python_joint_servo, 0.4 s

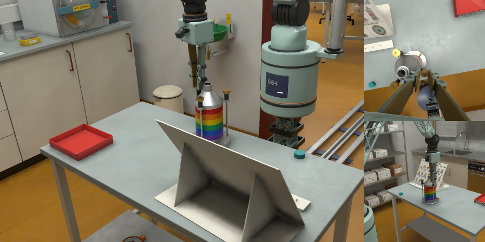R joints 2 30 113 0 37 17, 714 -21 232, 0 0 -100, -33 -94 0, 26. Torso joints 156. Base. Camera 1793 890 756, -66 -62 -44, -66 75 -6
arm.servo_j([0.033, 0.532, 1.971, 0.007, 0.641, 0.295])
arm.gripper.move(0.026)
torso.move(0.156)
base.move(0.000, 0.000, 0.000)

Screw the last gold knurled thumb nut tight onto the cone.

arm.servo_j([0.031, 0.533, 1.969, -0.003, 0.640, 0.974])
arm.gripper.move(0.016)
